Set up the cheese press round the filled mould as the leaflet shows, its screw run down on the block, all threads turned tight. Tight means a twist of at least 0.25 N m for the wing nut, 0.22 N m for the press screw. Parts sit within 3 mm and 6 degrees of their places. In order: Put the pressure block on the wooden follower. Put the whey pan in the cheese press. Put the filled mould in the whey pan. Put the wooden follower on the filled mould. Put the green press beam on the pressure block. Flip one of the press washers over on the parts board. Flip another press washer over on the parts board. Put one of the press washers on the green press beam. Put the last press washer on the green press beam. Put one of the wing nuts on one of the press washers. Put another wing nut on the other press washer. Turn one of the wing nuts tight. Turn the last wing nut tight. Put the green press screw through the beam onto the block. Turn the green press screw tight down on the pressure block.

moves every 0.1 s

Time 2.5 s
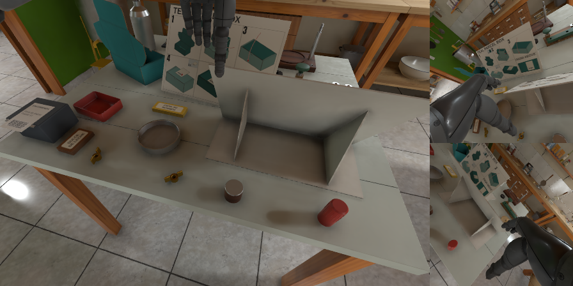C547 R591541298500600500490500600096t515488623i521606624m504606625r487607622l472604602e637540230 L501539339500600500510500401096t515512623i521394624m504394625r487393622l472396602e431514290

R499498499 L499499499
R499499499
L499500499
Re501499499 Le500497499
R498499500e501495495 L499500499e500495499
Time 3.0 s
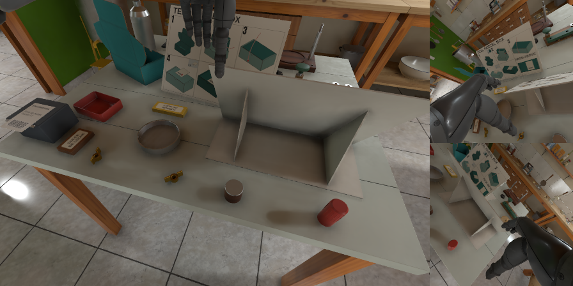C547 R591542299500600499490501600096t515488623i521606624m504606625r487607622l472604602e637541230 L501540340500600500510500401096t515512623i521394624m504394625r487393622l472396602e431514290

Re501490491 Le499493498
Re500486486 Le499494499
Re500482482 Le499491498
Re500480481 Le499491498
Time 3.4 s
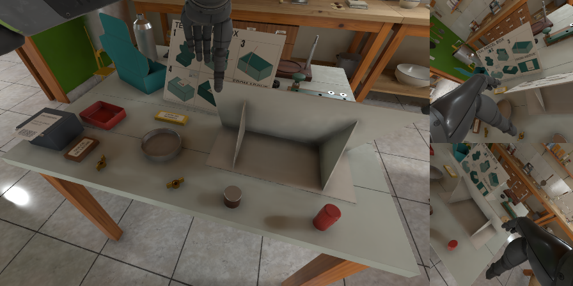C546 R591548303500600499490501600096t515488623i521606624m504606625r487607622l472604602e637542230 L501546343500600500510500401096t515512623i521394624m504394625r487393622l472396602e430517293

Re500478480 Le499489497
Re500476480 Le499489497
Re499474481 Le499488497
Re500476483 Le499488497
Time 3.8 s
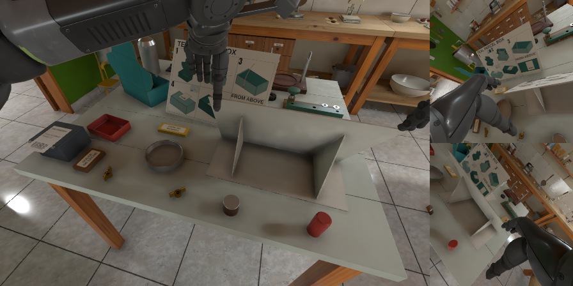C543 R590557308500600500490500599096t515488623i521606624m504606625r487607622l472604602e636542228 L500555348500600500510500401096t515512623i521394624m504394625r487393622l472396602e429522296

R499500499e500476485 L499501499e499488498
Re500474485 Le500487498
Re500472486 Le500486498
Re500473488 Le500486498
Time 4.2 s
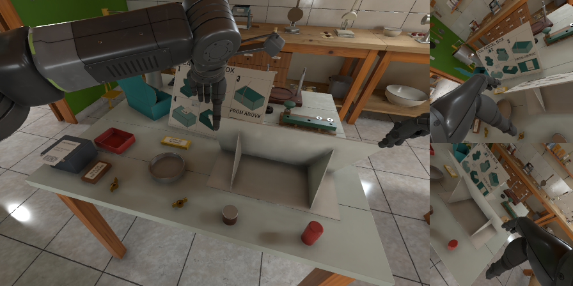C541 R590568313500600499490500599096t515488623i521606624m504606625r487607622l472604602e636543227 L500566353500600500510500401096t515512623i521394624m504394625r487393622l472396602e428528300

Re500473490 Le500486498
Re500473491 L499499500e500486498
Re500473492 Le500486499
Re500475494 Le500488499
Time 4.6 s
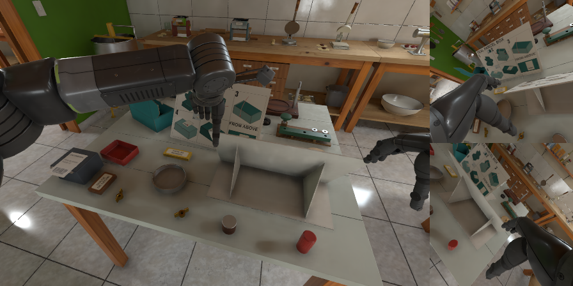C539 R589579317500600500490500599096t515488623i521606624m504606625r487607622l472604602e635543228 L499577357500600500510500401096t515512623i521394624m504394625r487393622l472396602e427533303

Re500477495 Le500489499
R499498500e500480497 Le501490500
Re500482497 Le501491500
Re500484498 L499498499e501491500
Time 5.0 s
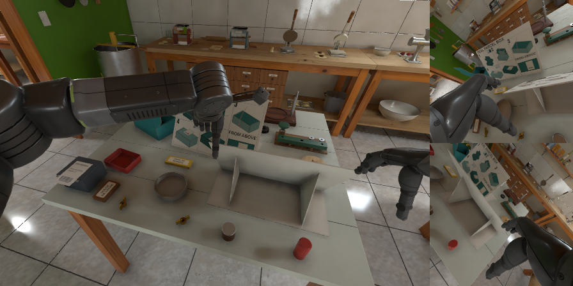C538 R589588319500600500490500599096t515488623i521606624m504606625r487607622l472604602e635543229 L499586359500600500510500401096t515512623i521394624m504394625r487393622l472396602e427537305

Re500486498 Le501493500
Re500489499 Le501493500
R498498499e500491499 Le501496500
Re500494499 L499498500
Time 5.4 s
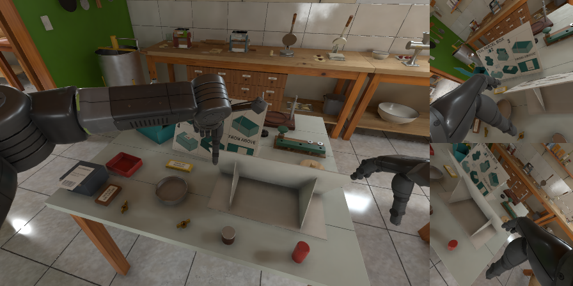C538 R589592319500600500490500599096t515488623i521606624m504606625r487607622l472604602e635543230 L499590360500600500510500401096t515512623i521394624m504394625r487393622l472396602e427539306

hold
hold
hold
hold
Li501500500r500508501l500501501
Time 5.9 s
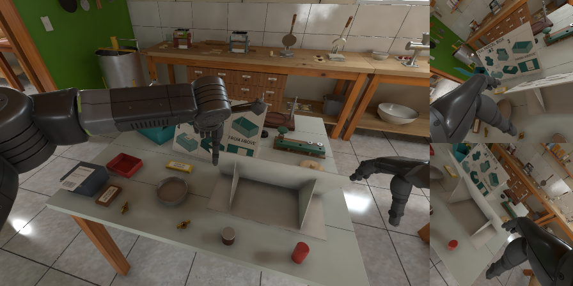C538 R589593319500600500490500599096t515488623i521606624m504606625r487607622l472604602e635543230 L499590360500600500510500401096t515512623i521394624m504394625r487393622l472396602e427539306

Li502500500m501500500r500538496l502520507
Li502500500m502500500r502563471l505552498
Lr502554450l507562471
Lr502526451l505541452
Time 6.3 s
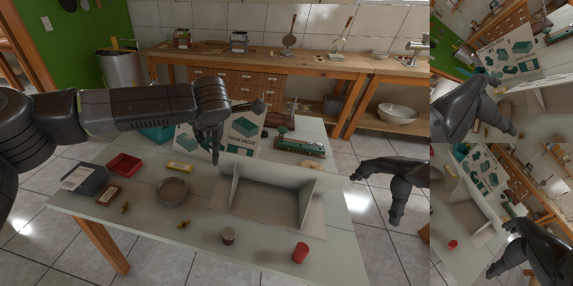C538 R589593319500600500490500599096t515488623i521606624m504606625r487607622l472604602e635543230 L499590360500600500510500401096t515512623i523394624m506394625r489459584l478457589e427539306

Lr501505473
Ll500500485
Lr501500498l501500498
L501499493500501500500t500495501i501509501m500506500r500499498l501500497
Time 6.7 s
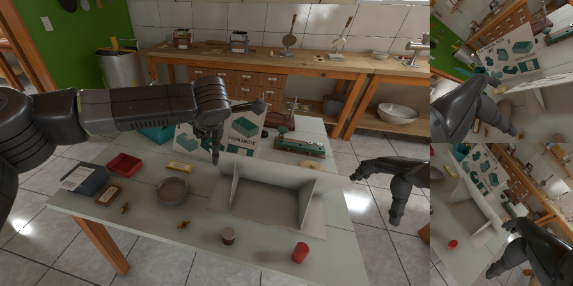C538 R589592319500600500490500599096t515488623i521606624m504606625r487607622l472604602e635543230 L499590360500600500510500401096t515512623i523395624m506394625r490460567l479461563e427539306

L506498482500503500500t500489501i501514501m500511500
L513498466501506500500t500489501i500514500m500512500r500500499
L519498451501509500500t500488500i500511500m500512500e502493499
L520511448500511500500t500488500i500505500m500512500e504500501
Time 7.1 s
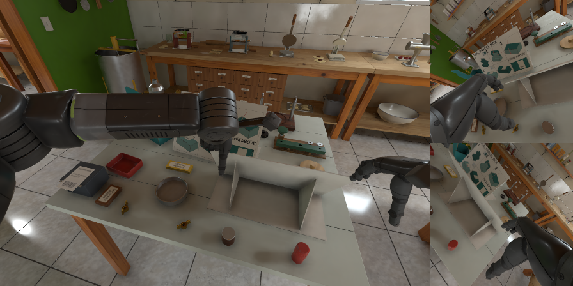C538 R589593319500600500490500599096t515488623i521606624m504606625r487607622l472604602e635543230 L505590345500600501501501400072t515498624i524412625m506409625r490460566l479461560e426538306

L518533455499513500500t500489500i500506500m500511500e504514504
R499499500 L513554467499514500500t500494500i500505500m500505500e504528506
Re500501499 L508563479499514500500t500497500i500502500e501534505
L505567487500514500500t500487499i500507500m500506499r500500498l500500498e500537504
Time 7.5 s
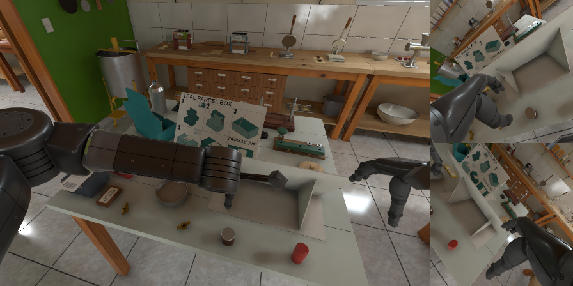C538 R589593320500600500490500599096t515488623i521606624m504606625r487607622l472604602e635543230 L510612333499600500482500402058t515489624i524417625m506416625r490460566l479461559e427547308

Re500503499 L502568492500514499500t500497500i500502500m500502500r499500500l500499500e499540502
L502567494500514499500t500501500i500501500r500500501l500500501e499539500
L500564497500513500500i500497500m500498500l500500501
L499559498500510500500i500498500
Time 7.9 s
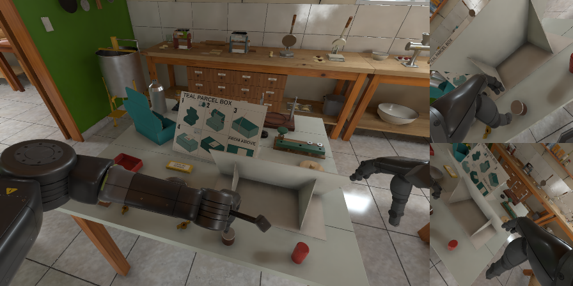C538 R589593320500600500490500599096t515488623i521606624m504606625r487607622l472604602e635543230 L511636331500600500466500406053t515487624i524419625m506419625r490460566l479461560e427562308

L499544499500507500500
L499526500500504499500t500501500
L499511500
hold
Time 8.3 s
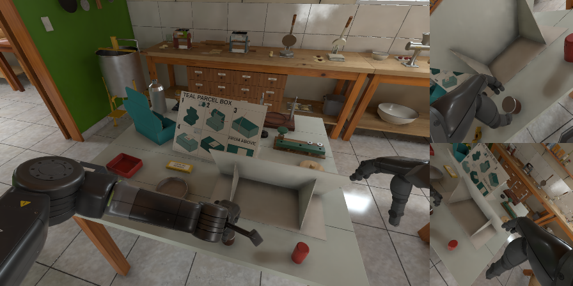C538 R589593320500600500490500599096t515488623i521606624m504606625r487607622l472604602e635543230 L511649331500600500459500409056t515488624i524418625m506418625r490460566l479461560e426571307

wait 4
L498498500
hold
hold
hold
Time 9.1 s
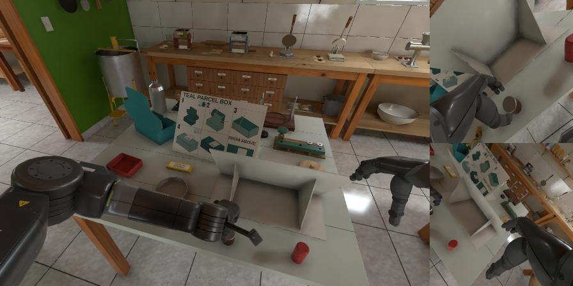C538 R589593320500600500490500599096t515488623i521606624m504606625r487607622l472604602e635543230 L511648331500600500459500409056t515488624i524418625m506418625r490460566l479461560e426571307

L499506500e505500501
L499513500500500501500e505505500
L499519500e505511499
L499520500e504514498
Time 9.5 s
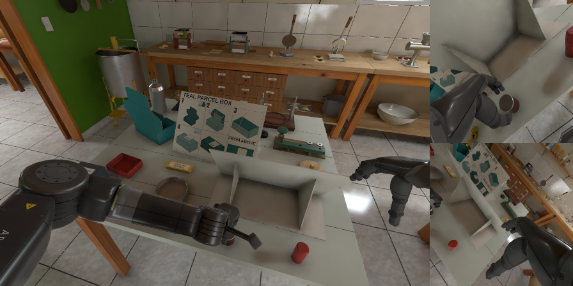C538 R589593319500600500490500599096t515488623i521606624m504606625r487607622l472604602e635543230 L511654331499600500459500409056t515489624i524418625m506418625r490460566l479461560e427573306

L499519500e504512498
L499516500
L499509500
hold
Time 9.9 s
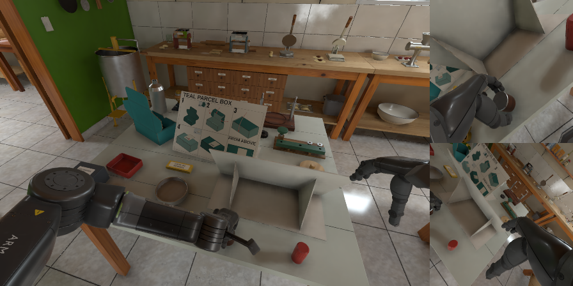C538 R589593320500600500490500599096t515488623i521606624m504606625r487607622l472604602e635543230 L511660331499600500459499409056t515489624i524418625m506418625r490460566l479461560e429577306

hold
Lt500497500i500503500m500502500
Lt500491500i500508500m500508500
Lt500488500i500512500m500511500
Lt500493500i500508500m501508500
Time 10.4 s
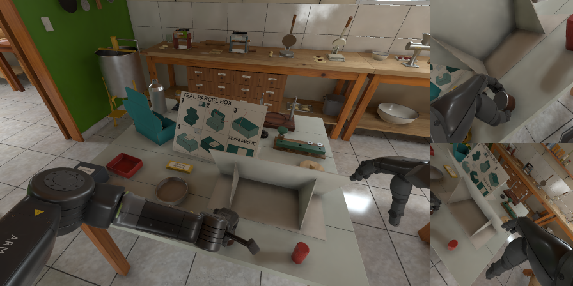C538 R589593320500600500490500599096t515488623i521606624m504606625r487607622l472604602e635543230 L511660331499600500459500409039t515481624i524426626m506426625r490460566l479461560e429577306

Li500501500m501500500r500500499
Lt501491498i499502499m500501499r500500497l500500498
Lt501484496i499506498m499504498l501500497
Lm499506498r500500497
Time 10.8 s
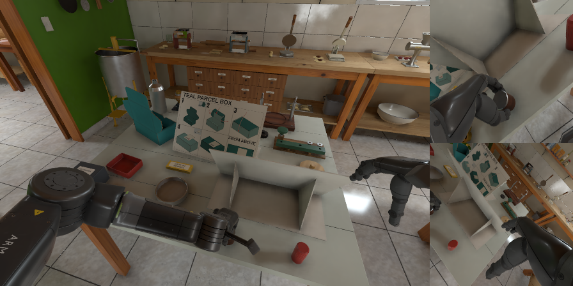C538 R589593320500600500490500599096t515488623i521606624m504606625r487607622l472604602e635543230 L511660331499600500459500409037t515478624i524426625m506426625r490460564l479461557e429577306

Lt501485497i499511498m500509498r500500497l501499497
Lr500500497
Lr500500497l500500498
Li499509499r500500497l500500498
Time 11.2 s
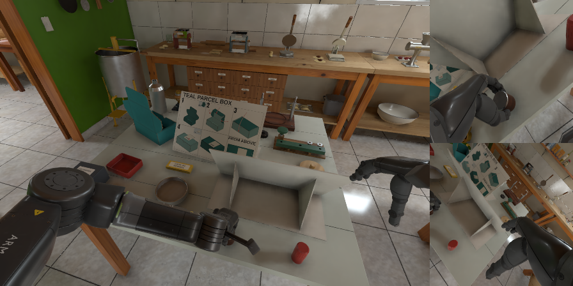C538 R589593320500600500490500599096t515488623i521606624m504606625r487607622l472604602e635543230 L511660331499600500459500409037t515479624i524427625m506427625r491460560l479460555e429577306

hold
Lr500499498l500499498
hold
hold
L499488499m500507498r499499498l500499499
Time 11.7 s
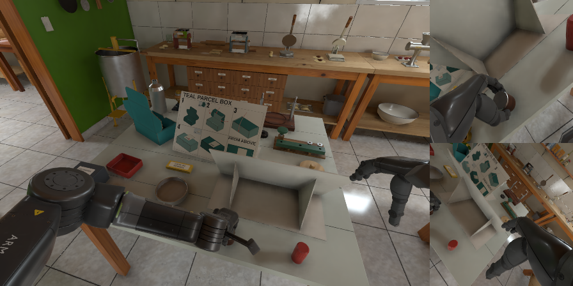C538 R589593320500600500490500599096t515488623i521606624m504606625r487607622l472604602e635543230 L511660331499600500459500409037t515479624i524427625m506427625r491459558l479459552e429577306

L499474499501500499500
L499455500e493471505
L499443499t502484497r500498499l500499499e492462505
L500436500e493457504
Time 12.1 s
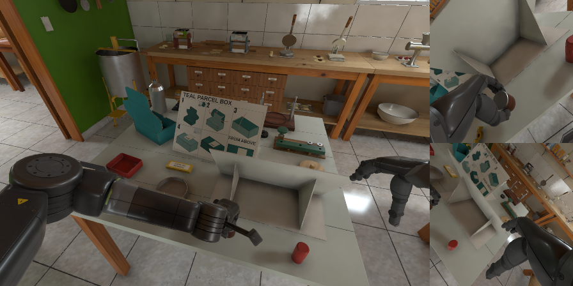C538 R589593319500600500490500599096t515488623i521606624m504606625r487607622l472604602e635543230 L511647331500600501459501409037t515479624i524427625m506427625r490459556l478458552e426567307

L499438500e495457502
L499449499
L499464499
L499481499
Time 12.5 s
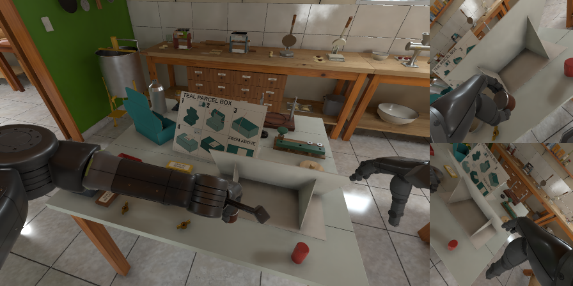C538 R589593320500600500490500599096t515488623i521606624m504606625r487607622l472604602e635543230 L511624331500600501459501409037t515479624i524427625m506427625r490457556l478458551e423554307

L499493500
hold
hold
hold
hold
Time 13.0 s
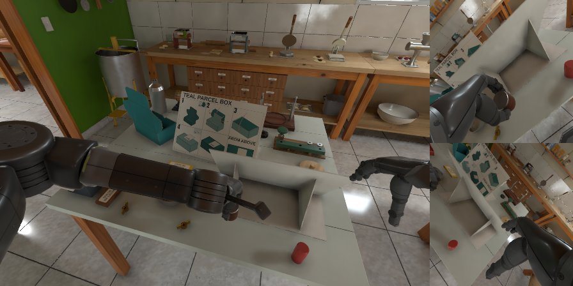C538 R589593320500600500490500599096t515488623i521606624m504606625r487607622l472604602e635543230 L511622331500600501459501409037t515479624i524427625m506427625r490457556l478458551e423553307

hold
hold
B502504499
B508514498
B516528496
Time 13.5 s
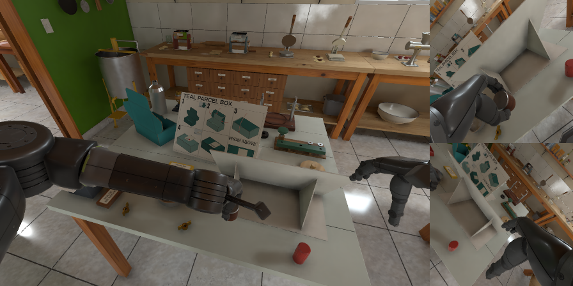C538 R588593320499600500490500599096t515488623i521606624m504606625r487607622l472604602e634543231 L510622331499600501459501409037t515479624i524427625m506427625r490457556l478458551e422553307

L494500502 B523540494
B526546493
B526544493
B521536494
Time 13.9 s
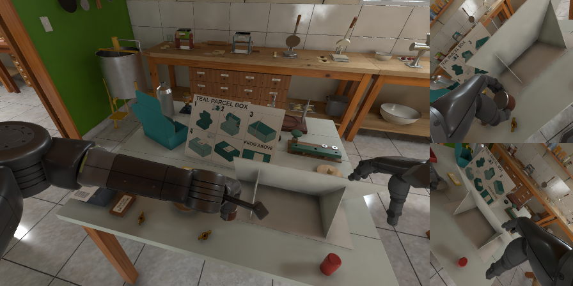C538 R589592319501600500490501599096t515488623i521606624m504606625r487607622l472604602e640543229 L511622331501600501459501409037t515479624i524427625m506427625r490457556l478458551e426553305

B513523496
hold
hold
hold
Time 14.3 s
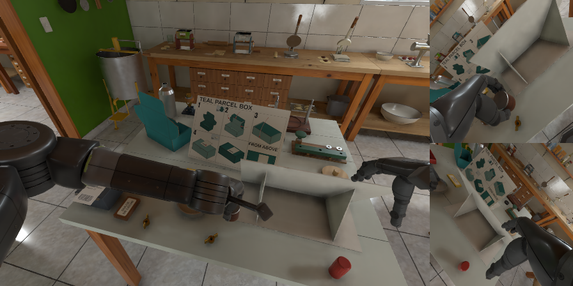C538 R590593319500600500490500600096t515488623i521606624m504606625r487607622l472604602e635543229 L512622331500600501459501409037t515479624i524427625m506427625r490457556l478458551e424553307

hold
hold
hold
hold
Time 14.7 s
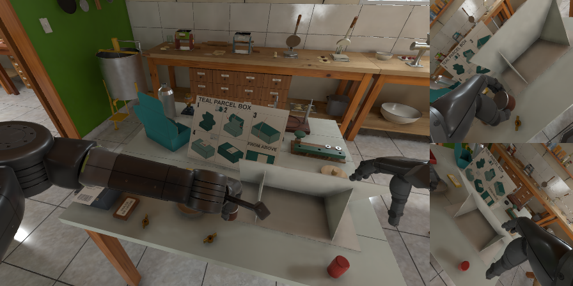C538 R589593319500600500490500599096t515488623i521606624m504606625r487607622l472604602e635543230 L510622331500600501459501409037t515479624i524427625m506427625r490457556l478458551e423553307

hold
hold
hold
hold
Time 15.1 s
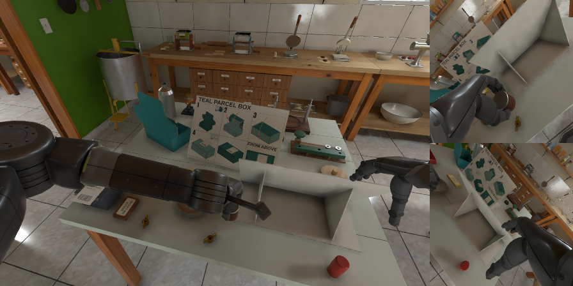C538 R589593320500600500490500599096t515488623i521606624m504606625r487607622l472604602e635543230 L511622331500600501459501409037t515479624i524427625m506427625r490457556l478458551e423553307

Rt500498499i500503498m500501499
Rt500491496i500511495m500507497r500504498l500501499
Rt498484491i500518489m500511493r500511494l499507495
Rt499481487i500522484m500519487r500515490l499511492
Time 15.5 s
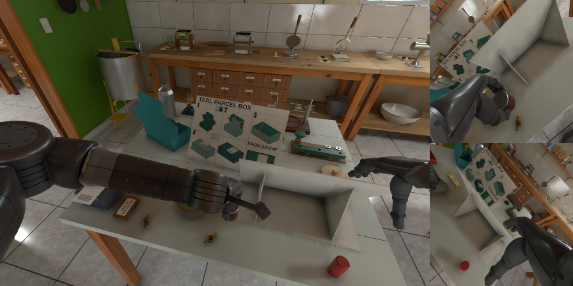C538 R589593320500600500490500599096t514476617i521618618m504615620r487614618l472606601e635543230 L511622331500600501459501409037t515479624i524427625m506427625r490457556l478458551e423553307

Rt502484487i500512490m500514489r500516489l498519484
Rt502491492i500508492m500510492r500510492l499514487
Rt500496496m500506495r500508493l499508492
Rr500505495l499504495
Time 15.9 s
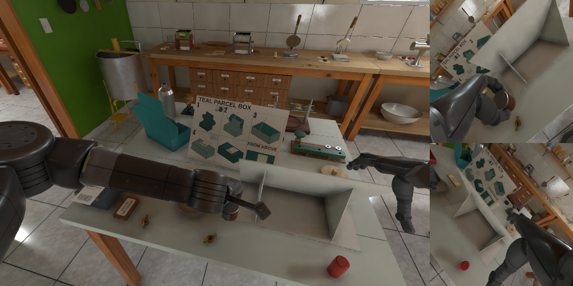C538 R589593320500600500490500599096t515464607i521629608m504629610r487628607l470622587e635543230 L511622331500600501459501409037t515479624i524427625m506427625r490457556l478458551e423553307

R498499500t499501501i500498502m500499502r500501500l500500499 L498499500
R491500506500499500500t500502501i500499501m500499501r500498502 L490495499
R482501513500498500500t500508505i500495503m500496501 L479491499499500500500
R469504525500497500500t500502502i500499500m500499500 L463485499
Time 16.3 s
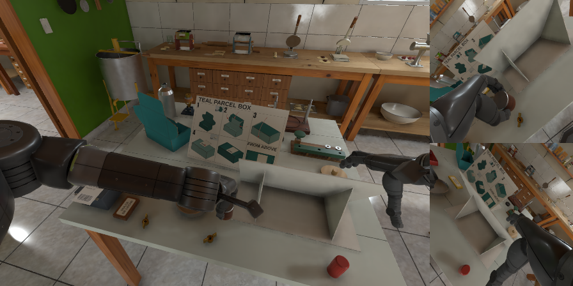C538 R584593323500600500488500599096t515468610i521626610m504627610r487627608l471620590e636545235 L505620331500600500459500409037t515479624i524427625m506427625r490457556l478458551e419552306

R458505534501496499500t500507505i500496503m500497502 L449480498
R450507540500494500500t500512507i500493504m500495502 L439476498e444481471
R448507541500494500500t500499499i500502499m500501500 L437476497e445479465
R448506540501494500500t500494497i500503499m500502500 L438476497e446483459
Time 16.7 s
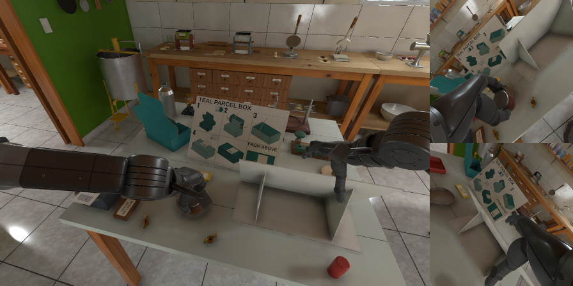C538 R566597339500600499481501598096t515473613i521624611m504625612r487627608l471620590e633562263 L482612330500600500459500409037t515479624i524427625m506427625r490457556l478458551e398546295

R446507537501493499500i500504498 L438475496e450487454
R444506534501493499500 L437475496e453490449
R443506530501493500500 L438475496e457493446
R441507527501493500500 L438475496e462498444
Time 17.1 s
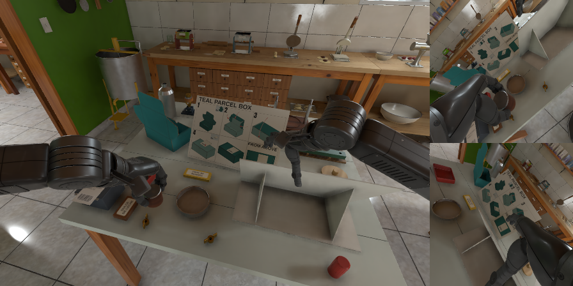C538 R544600353500600500471500596096t515467610i521626610m504626612r487627608l471620590e618574289 L458602328500600500459500409037t515479624i524427625m506427625r490457556l478458551e379541274

R439507525501492500500 L438474496e467501443
R438507520500492500500e452507540 L438475496
R437506517500493500500 L438475496
R436507514501493500500 L439475496
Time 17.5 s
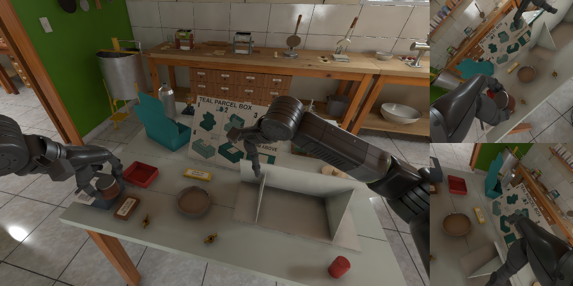C538 R518603361501600499461501592096t515467610i521626610m504626612r487627608l471620590e599577305 L433592327501600500460500409037t515479624i524427625m506427625r490457556l478458551e367543252

R436509510501492501500 L442477497
R439514508501492501500 L453480497
R443523507501493501500 L467486497
R451536505501493501500 L483491498
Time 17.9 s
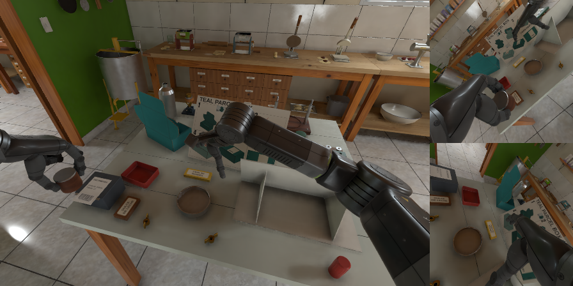C538 R494610365500600499452501588096t515467610i521626610m504626612r487627608l471620590e579581314 L415585326501600500459500409037t515479624i524427625m506427625r490457556l478458551e365548239

R459547504501493501500e468518502
R470556503501493501500
R480559502501494501500
R488562501500495501500
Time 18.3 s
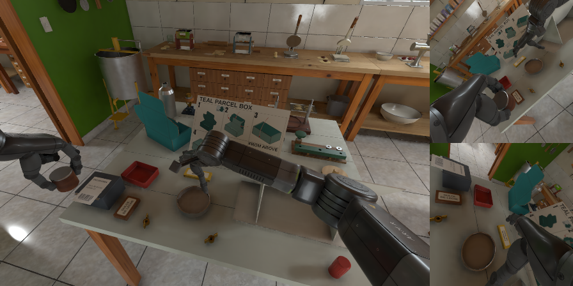C538 R482632366500600500444500583096t515467610i521626610m504626612r487627608l471620590e568589313 L415585326500600500459500409037t515479624i524427625m506427625r490457556l478458551e364548238

R492562500500495500500
R497552500501496500500
R501537499501497501500
R503520500
